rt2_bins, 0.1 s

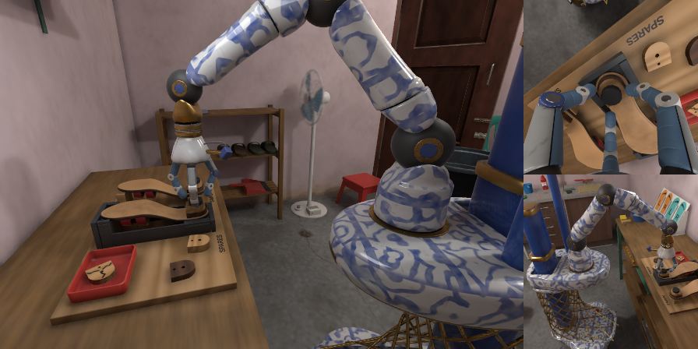R 550 -54 97, 1 0 -100, 72 69 1, 50, tips 0 -33 147, 29 16 146, -29 16 146. Base. Camera 365 540 375, 3 -94 -35, -100 -3 -1

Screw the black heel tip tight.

0 128 128 128 127 126 174 166 128 128 128 128 128 128 128 128 128 128 128 128
